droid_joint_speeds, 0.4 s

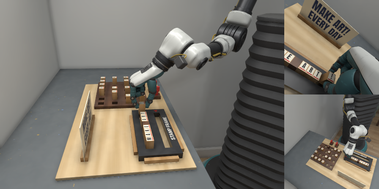R joints 18 7 75 -20 -66 48, 525 -352 71, 0 0 -100, 72 -70 0, 7, tips 15 31 124, 15 61 125, 7 45 63, -10 42 56, -22 42 51. Torso joints 448. Base. Camera 968 -14 387, -71 -54 -45, -62 79 3

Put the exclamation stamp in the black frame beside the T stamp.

[0.02, -0.03, -0.11, -0.06, 0.06, 0.09, 1.00, 0.000, 0.000, 0.000, 0.000, 0.000, 0.000, 0.000, 0.000, 0.000, 0.000, 0.000, 0.000, 0.000, 0.000, 0.000, 0.000, 0.000, 0.000, 0.000]
